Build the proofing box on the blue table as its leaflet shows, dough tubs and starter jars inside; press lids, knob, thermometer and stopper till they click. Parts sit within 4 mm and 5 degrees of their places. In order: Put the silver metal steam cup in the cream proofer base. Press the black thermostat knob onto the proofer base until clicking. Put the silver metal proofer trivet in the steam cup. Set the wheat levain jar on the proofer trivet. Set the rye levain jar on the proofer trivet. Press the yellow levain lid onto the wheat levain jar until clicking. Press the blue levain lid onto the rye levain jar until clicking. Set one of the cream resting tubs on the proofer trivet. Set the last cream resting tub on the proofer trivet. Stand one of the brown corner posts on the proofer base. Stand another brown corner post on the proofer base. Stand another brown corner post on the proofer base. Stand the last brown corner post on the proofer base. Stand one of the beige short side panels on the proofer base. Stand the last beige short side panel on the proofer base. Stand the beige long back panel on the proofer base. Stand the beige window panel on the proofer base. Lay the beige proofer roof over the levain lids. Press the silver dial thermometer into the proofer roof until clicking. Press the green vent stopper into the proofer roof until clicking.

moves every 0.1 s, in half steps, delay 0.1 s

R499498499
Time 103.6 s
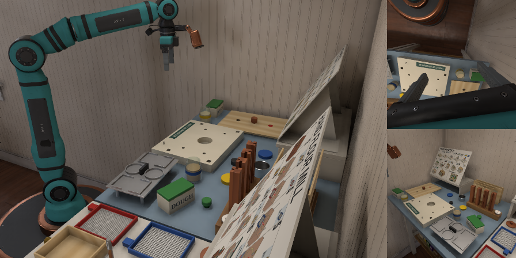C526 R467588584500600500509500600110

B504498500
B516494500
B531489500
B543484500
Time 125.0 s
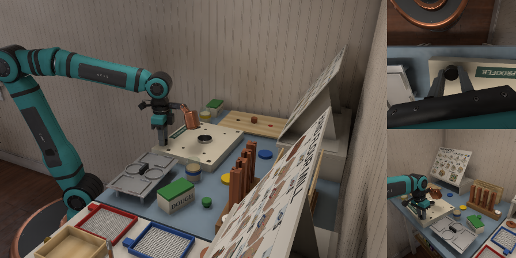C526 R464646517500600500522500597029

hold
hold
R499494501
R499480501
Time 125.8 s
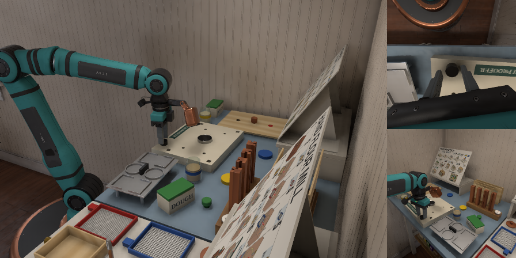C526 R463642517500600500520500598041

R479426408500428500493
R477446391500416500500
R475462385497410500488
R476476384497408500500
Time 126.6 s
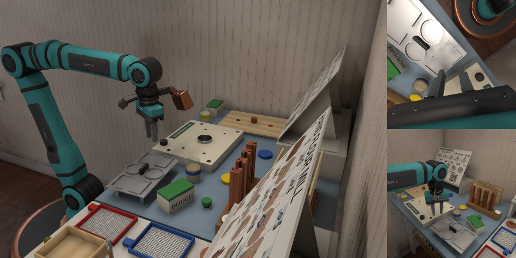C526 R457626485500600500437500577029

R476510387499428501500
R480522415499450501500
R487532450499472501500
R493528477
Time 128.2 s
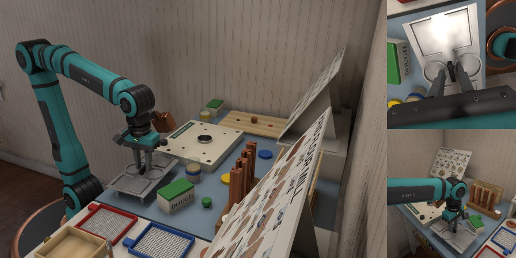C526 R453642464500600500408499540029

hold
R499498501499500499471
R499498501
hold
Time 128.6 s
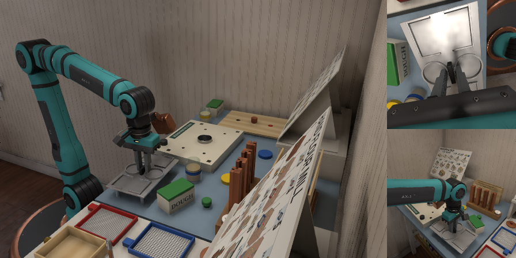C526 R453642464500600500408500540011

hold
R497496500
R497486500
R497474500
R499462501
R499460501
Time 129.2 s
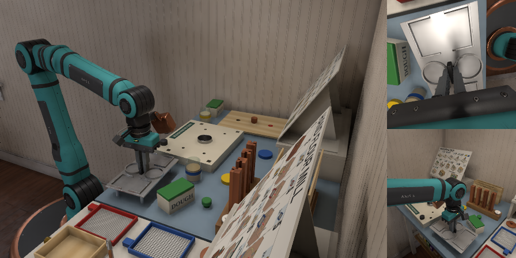C526 R453641464500600500408500540010

R499466501
hold
hold
hold
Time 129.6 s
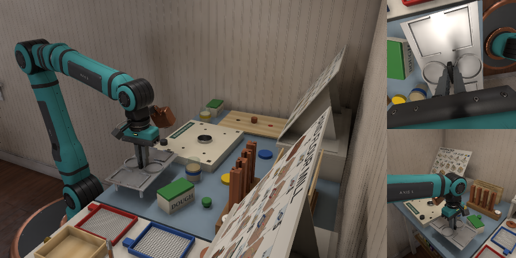C526 R453636464500600500408500540010

hold
R500480503
R503462506
R516436521
R533418540500502500500
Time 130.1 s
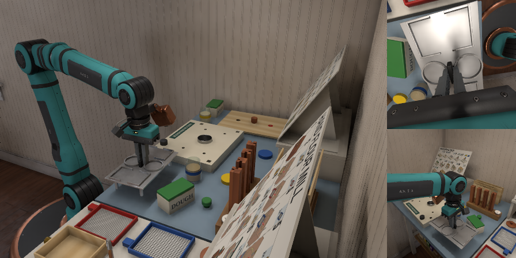C526 R453634465500600500408500540010

R557416570
R576422593500504500500
R592440611501504499500
R601454621501506499500
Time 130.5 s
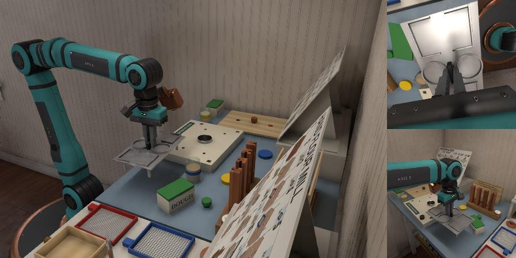C526 R461622474500600499409500541010

R605470626501506499500
R605480629501506499500
R607488630501506499500
R607498630501506499500
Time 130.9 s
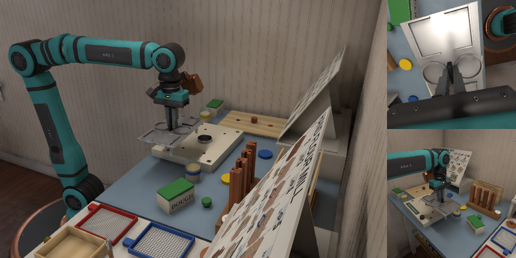C526 R478616493500600499410500544010

R607512627
R600530620501504499500
R583552601501504499500
R560570575
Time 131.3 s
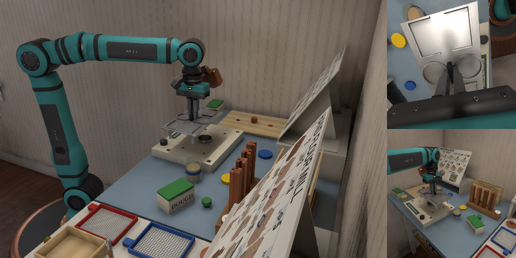C526 R495618514500600499412500547010

R534570547
R516560523
R505538509
hold
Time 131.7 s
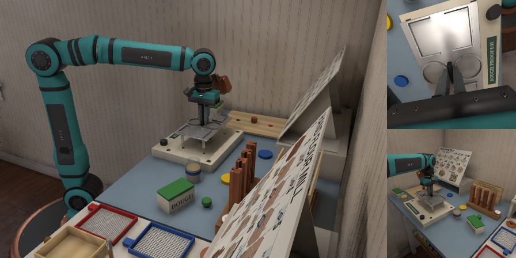C526 R503629523500600499412500548010

hold
hold
hold
hold
R499498499
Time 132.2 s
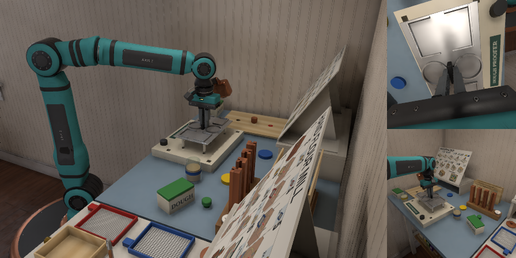C526 R503632524500600500412500548010

R499502499
R497506500
R497508500
R497510500
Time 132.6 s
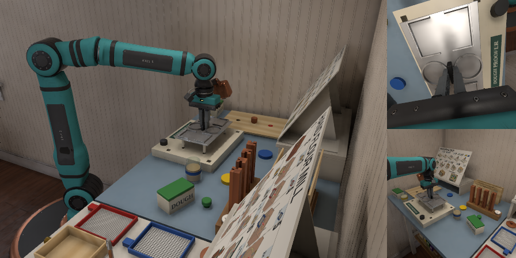C526 R503633524500600500412500548010

R497510500
R499510499
R497510500
R497510500
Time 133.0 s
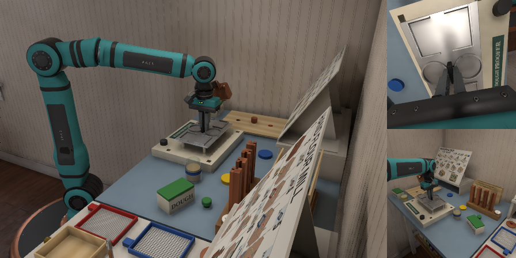C526 R503635524500600500412500548010

R497510500
R499510501
R500510500501500501500
R500512500
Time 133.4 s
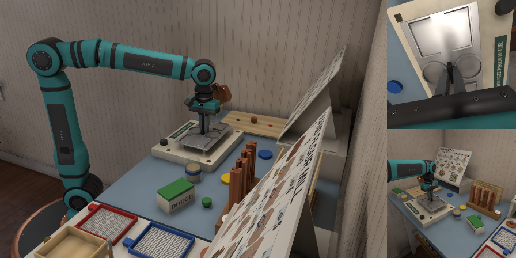C526 R503638524500600500412500548010

R499512499
hold
hold
hold
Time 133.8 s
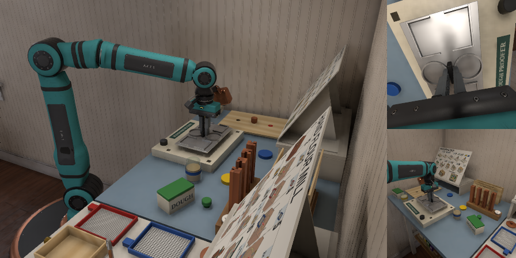C526 R503640524500600500412500548010

R497500500500500500512
hold
hold
R499500501
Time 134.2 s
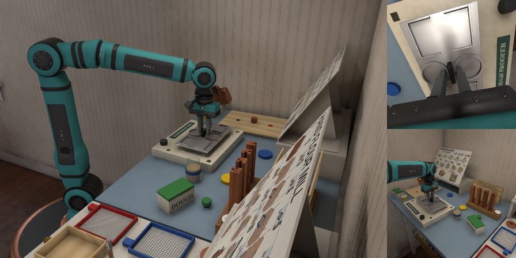C526 R503640523500600500412500548022

hold
R499486501
R499468501
R498444518500506500500
R499428544500514500503
R500430586500526500500
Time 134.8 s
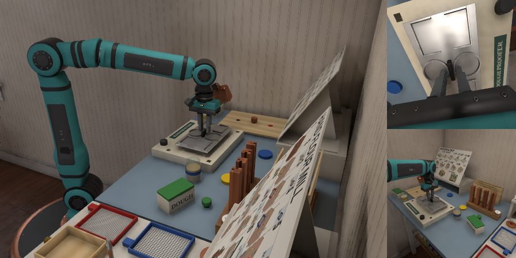C526 R503636524500600500413500549022

R502444625500538500527
R503462653501548499500
R503476667501554499525
R501488674501558499500
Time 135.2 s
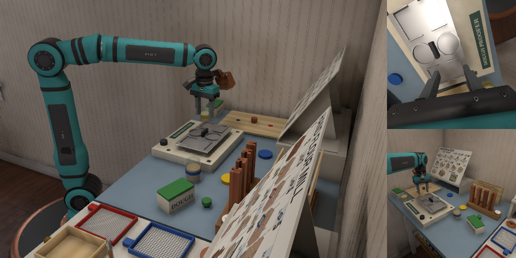C526 R504626541500600500423500564052

R502494676501558499500
R501500669501552499500
R502506657503544500500
R501518618503532500500
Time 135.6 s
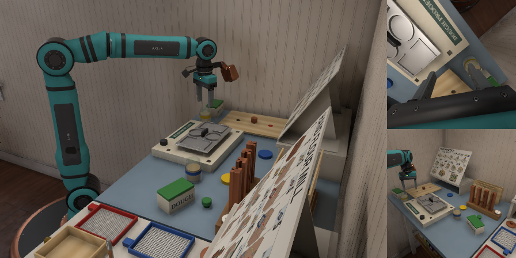C526 R505625569500600499447501585071

R499530574
R498528534
hold
R497506503500502500500
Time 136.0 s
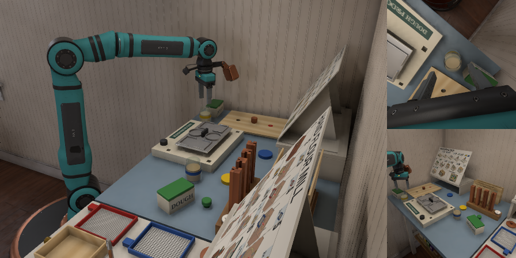C526 R505629585500600500459500591071

hold
hold
hold
R499512499
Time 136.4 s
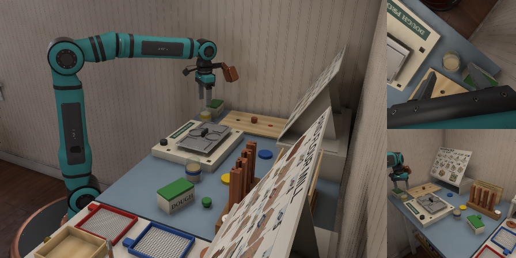C526 R505630585500600500460500592071

R499528499
R499552499
R499568499
R497572497
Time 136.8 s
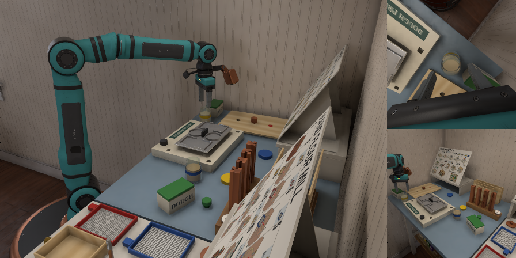C526 R505634585500600500460500592071

R497566497
R497550497
R499534499
R499520499
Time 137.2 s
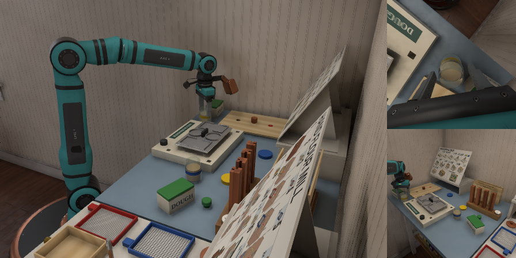C526 R505645585500600500460500592071

hold
hold
R499498499501500499460
R497496497501500499460
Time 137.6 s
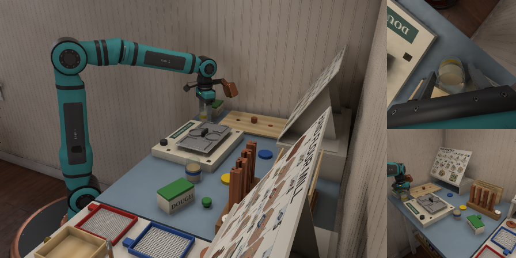C526 R505648585500600500460500592071

R497496497500500500460
R496496498500500500490
R497496500500500500490
R497488500500500500490
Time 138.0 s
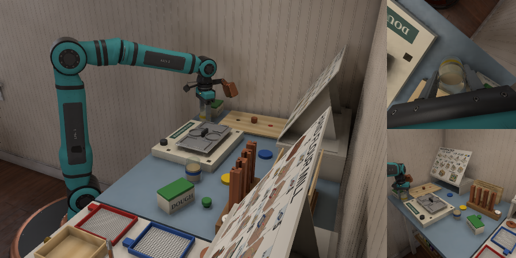C526 R505648585500600500460500592053

R499476499
R499460499
R499446499
R499446499
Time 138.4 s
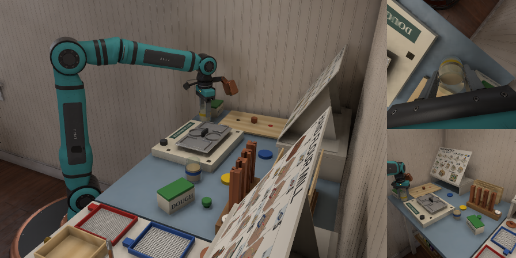C526 R505645585500600500460500592053

R497456497
R499472499
hold
hold
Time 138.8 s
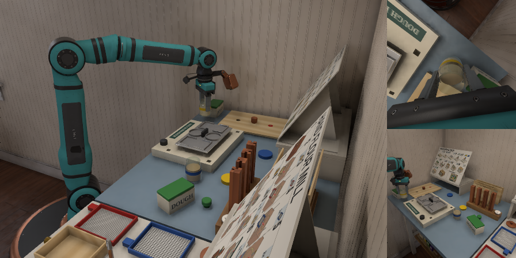C526 R505638585500600500460500592053

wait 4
R497496497
hold
hold
R497480497
R496460496500502500500
R495426488500504500500
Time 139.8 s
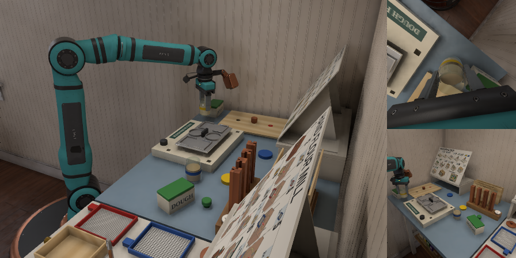C526 R505637585500600500460500592053

R491400478500508500500
R487380455500512500500
R478372431500516500500
R471382399500520500500
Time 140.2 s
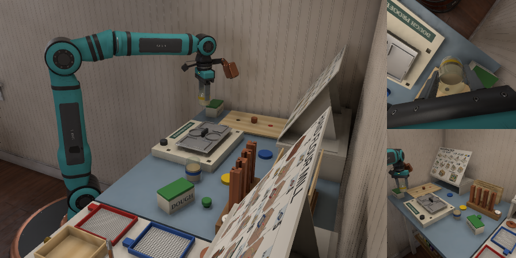C526 R503619579500600500466500594053

R465402375500522500500
R466430355500524500500
R470454344500526500500
R473480339499528499500
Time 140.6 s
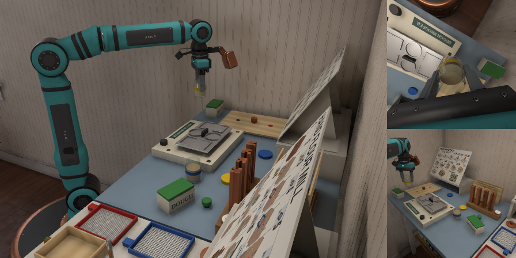C526 R499607561500600501477499597053

R478504342497526500500
R482540360497524500500
R488574385499520501500
R491602419499516501500
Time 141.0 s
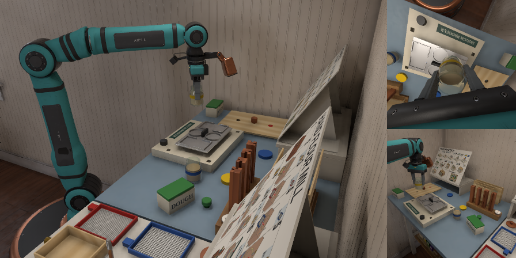C526 R496609537500600501491499600053

R494612449497512500500
R496598474
R495574488
R496544496
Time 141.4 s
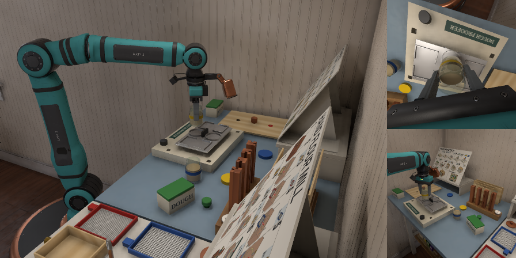C526 R495626528500600500498500600053

hold
hold
hold
hold
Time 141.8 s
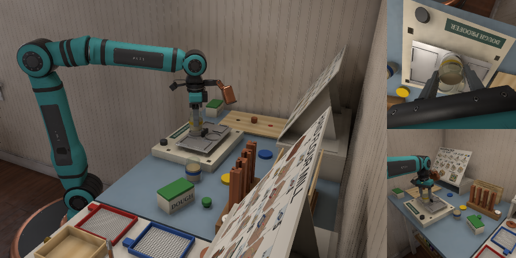C526 R495630528500600500498500600053

hold
hold
R499498501
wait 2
R499498501
R499500501
R499504501
R500508500
R500510500
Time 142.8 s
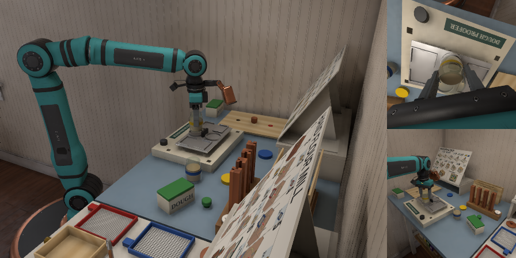C526 R495630528500600500498500600053

R499512501
R497512500
R497512500
hold
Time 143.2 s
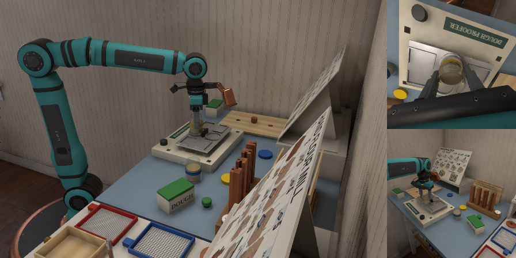C526 R496633528500600500498500600053

hold
hold
R497500500500500500512
hold
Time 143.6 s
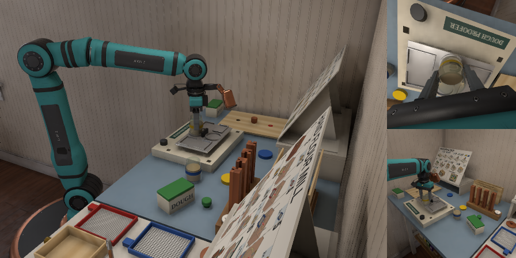C526 R495634528500600500498500600053

hold
hold
R500494500
R500478500
R500456500
